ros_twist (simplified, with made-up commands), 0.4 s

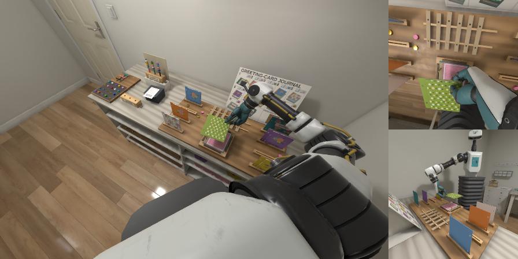R 376 -373 183, -1 91 -42, 10 -41 -90, 0, tips 19 57 116, 24 69 126, 7 68 127, -10 40 66, -22 39 60. Base. Head -25 55. Camera 56 -37 733, 52 -24 -82, -42 -91 0

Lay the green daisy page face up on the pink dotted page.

twist: {linear: {x: -0.022, y: -0.034, z: -0.123}, angular: {x: 0.07, y: 0.14, z: -0.13}}
gripper: {position: 0.000}
thumb: {thumb_x: 0.000, thumb_y: 0.000, thumb_z: 0.000}
index: {index_x: 0.000, index_y: 0.000, index_z: 0.000}
middle: {middle_x: 0.000, middle_y: 0.000, middle_z: 0.000}
ring: {ring_x: 0.000, ring_y: 0.000, ring_z: 0.000}
little: {little_x: 0.000, little_y: 0.000, little_z: 0.000}
cmd_vel: {linear: {x: 0.000, y: 0.000}, angular: {z: 0.000}}
head: {pan: 0.00, tilt: 0.00}
